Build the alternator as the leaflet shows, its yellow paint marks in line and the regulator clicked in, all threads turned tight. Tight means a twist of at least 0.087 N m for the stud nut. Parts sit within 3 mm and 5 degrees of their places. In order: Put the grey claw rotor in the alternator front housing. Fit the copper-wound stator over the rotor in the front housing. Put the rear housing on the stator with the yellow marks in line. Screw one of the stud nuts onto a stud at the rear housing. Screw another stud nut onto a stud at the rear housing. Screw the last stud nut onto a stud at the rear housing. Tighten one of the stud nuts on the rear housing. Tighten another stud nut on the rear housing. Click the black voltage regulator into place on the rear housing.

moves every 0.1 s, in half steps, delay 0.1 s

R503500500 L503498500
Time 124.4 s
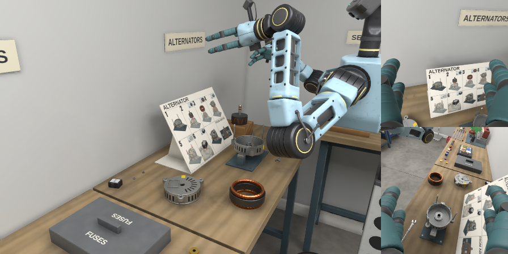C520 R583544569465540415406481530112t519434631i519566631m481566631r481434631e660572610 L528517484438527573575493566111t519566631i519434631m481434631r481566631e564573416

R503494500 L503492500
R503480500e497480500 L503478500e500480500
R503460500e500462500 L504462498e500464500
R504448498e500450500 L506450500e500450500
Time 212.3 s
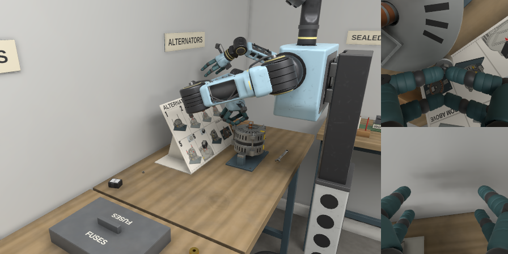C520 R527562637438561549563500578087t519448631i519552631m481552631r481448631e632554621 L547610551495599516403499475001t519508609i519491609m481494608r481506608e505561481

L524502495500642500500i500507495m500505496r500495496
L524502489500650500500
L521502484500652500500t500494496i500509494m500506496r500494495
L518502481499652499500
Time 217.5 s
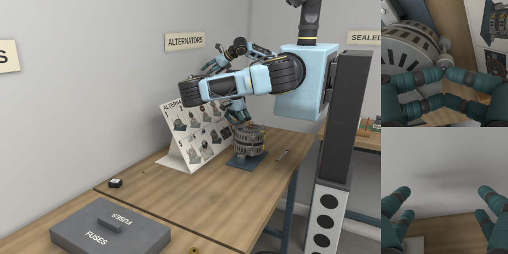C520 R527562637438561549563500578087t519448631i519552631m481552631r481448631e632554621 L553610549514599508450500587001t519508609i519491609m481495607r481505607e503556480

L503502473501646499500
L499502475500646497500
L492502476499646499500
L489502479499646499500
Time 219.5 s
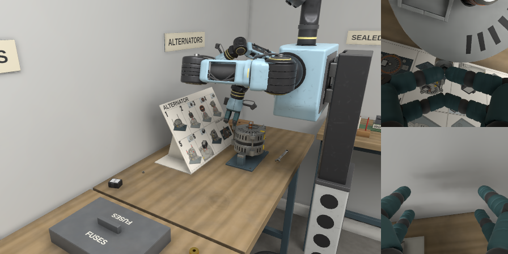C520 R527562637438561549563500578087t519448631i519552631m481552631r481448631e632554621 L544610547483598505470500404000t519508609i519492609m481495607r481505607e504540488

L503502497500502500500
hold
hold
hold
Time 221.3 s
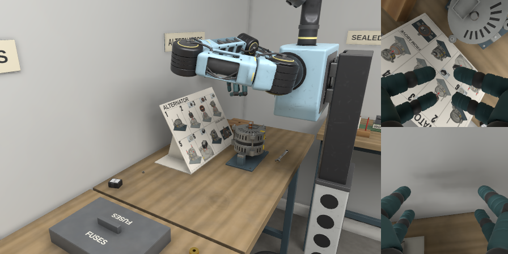C520 R527562637438561549563500578087t519448631i519552631m481552631r481448631e632554621 L543571536489593534521535409018t519517609i519483609m481483609r481517609e497527463

L377524427500454497500
L374536430496458499500
L375540432494458500500
L375542432494458503500
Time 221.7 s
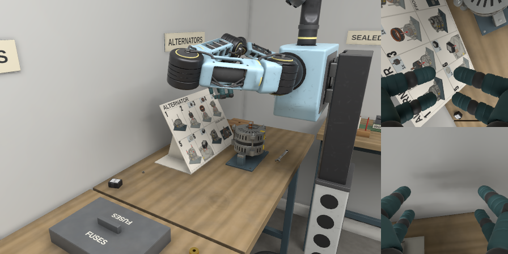C520 R527562637438561549563500578087t519448631i519552631m481552631r481448631e632554621 L523573524483593533547537420018t519517609i519483609m481483609r481517609e497532439

L374542430496460504500
L374542430497460506500
L374542430497460506500
L374542430499460504500
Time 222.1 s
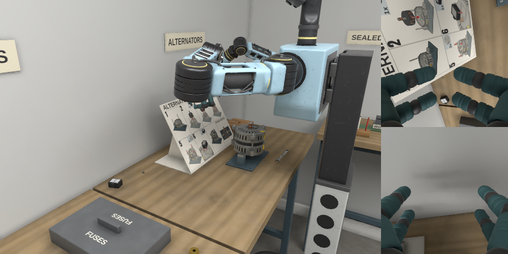C520 R527562637438561549563500578087t519448631i519552631m481552631r481448631e632554621 L499580512474593526566536434018t519517609i519483609m481483609r481517609e504537421

L374546433502458504500
L374552436503456503500
L379566446506454497500
L388584457508452488500
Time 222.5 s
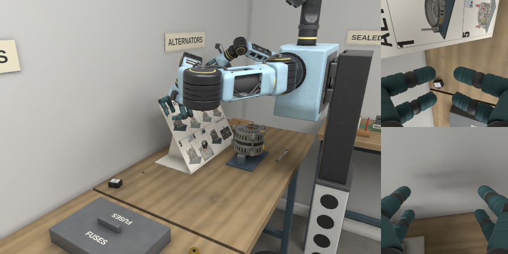C520 R527562637438561549563500578087t519448631i519552631m481552631r481448631e632554621 L478588501468593519580537452018t519517609i519483609m481483609r481517609e508540415

L400604473510448477500
L416618488514446467500e477524536
L431624502515448463500
L444622508515450463500
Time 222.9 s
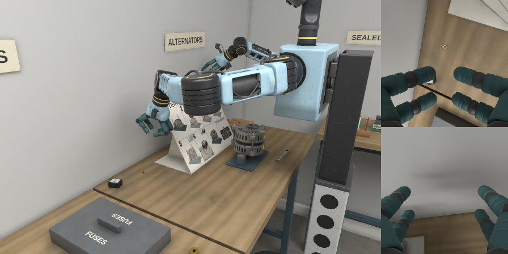C520 R527562637439561550563500578087t519448631i519552631m481552631r481448631e632554621 L461606497477596517595526480018t519517609i519483609m481483609r481517609e505544420

L457610512513456465500
L466592510509464470500
L475570507505472477500
L485550505504480484500
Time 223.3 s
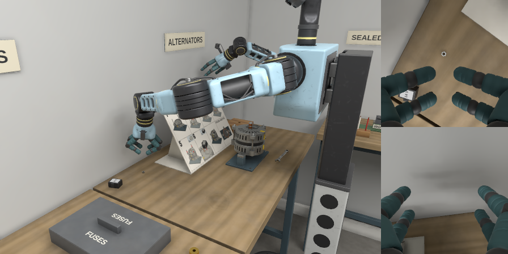C520 R527562637439561550563500578087t519448631i519552631m481552631r481448631e632554621 L454624499493598520600506506018t519517609i519483609m481483609r481517609e501550429

L492530503502488491500
hold
hold
hold
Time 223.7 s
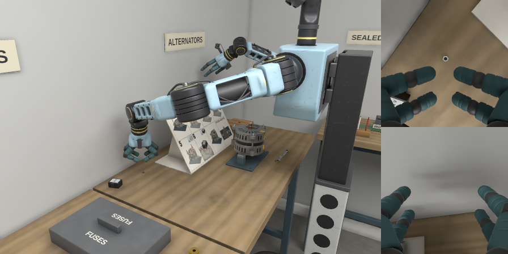C520 R527562637439561550563500578087t519448631i519552631m481552631r481448631e632554621 L452629500497598520599500513018t519517609i519483609m481483609r481517609e501552432

hold
L500510500486512503500
L497522500472526504500
L496540502452542505500
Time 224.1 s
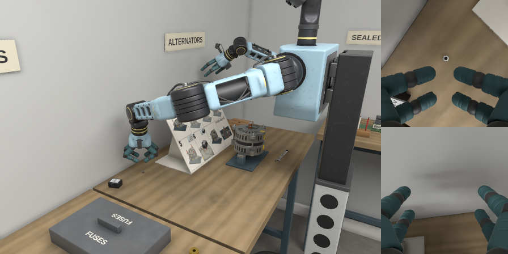C520 R527562637439561550563500578087t519448631i519552631m481552631r481448631e632554621 L452631500497599514600502507018t519517609i519483609m481483609r481517609e500553435

L496554502442552504500
L497560500449546502500
L499556499463532502500
L500546497480518501500
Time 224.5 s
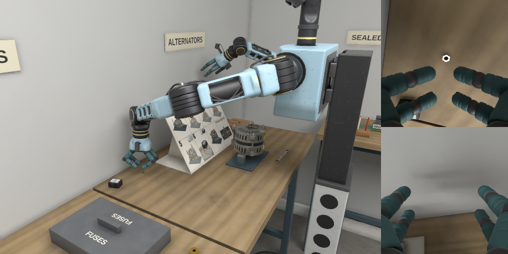C520 R526562637439561549563500578087t519448631i519552631m481552631r481448631e632554621 L451640499496599487598501480018t519517609i519483609m481483609r481517609e498556451

L501534499
L501524499
L501516499
hold
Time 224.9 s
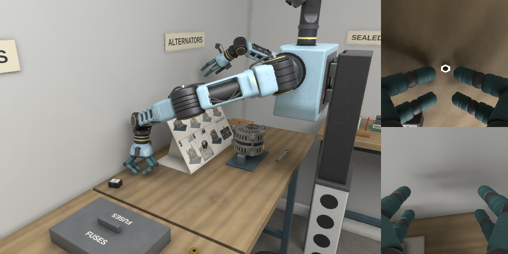C520 R527562637439561550563500578087t519448631i519552631m481552631r481448631e632554621 L451645499496598483597500477018t519517609i519483609m481483609r481517609e499559456

hold
hold
L503498497
L504498496t500495501i500505501m500505500r500495500
Li500505500
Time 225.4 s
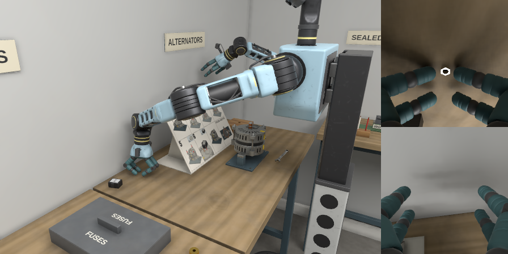C520 R527562637439561549563500578087t519448631i519552631m481552631r481448631e632554621 L451646499496598483597500477016t519516609i519484609m481484609r481516609e499559455

L503498497t500495500i500505500m500505500r500495500
Lt500495500i500505500m500505500r500495500
Lt500495500i500505500m500505500r500495500
Lt500495500i500505500m500505500r500495500
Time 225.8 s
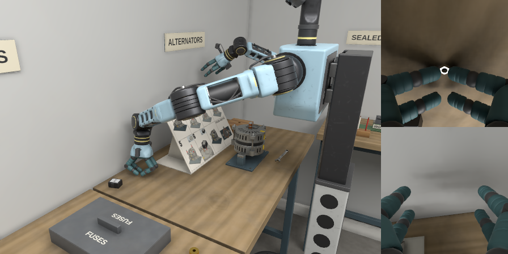C520 R527562637439561550563500578087t519448631i519552631m481552631r481448631e632554621 L451646499496598483597500477003t519510609i519490609m481490609r481510609e499559455

Lt500500499i500500499m500505500r500495500
Lt500499499i500501499m500501499r500499499
Lt500497499i500504498m500503498r500497498
Lt500496499i500505498m500503497r500497497
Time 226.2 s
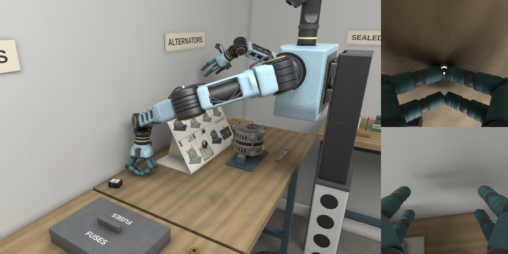C520 R527562637438561549563500578087t519448631i519552631m481552631r481448631e632554621 L451645499496598483597500477001t519508609i519491608m481493609r481507609e499559455

Lm500504497r500496497
L501498499t500496497i500506496r500496497
L501494499i500507496m500504497r500496497
L501480499i500508495m500505497r500495497
L501460499
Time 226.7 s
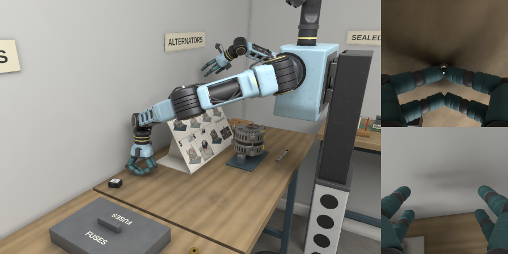C520 R527562637439561549563500578087t519448631i519552631m481552631r481448631e632554621 L451645499496598483597500477000t519507609i519491609m481494608r481506608e498559455

L503428497
L507406495500498500500t500497498i500506496m500503498r500497498
L525398482i500505496m500502498r500498498
L544408467m500503498r500497498
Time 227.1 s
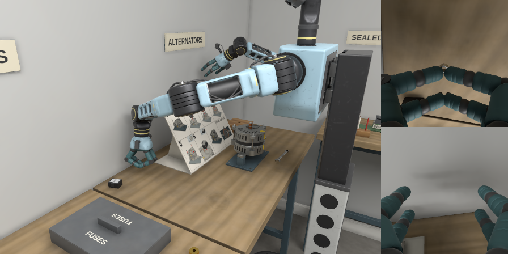C520 R527562637438561549563500578087t519448631i519552631m481552631r481448631e632554621 L451633499495598483597501477000t519508609i519491609m481494608r481506608e497552448

L563436452i500506495
L571468443t500496497i500507495m500504497r500496497
L567488448m500505497r500495497
L556498457
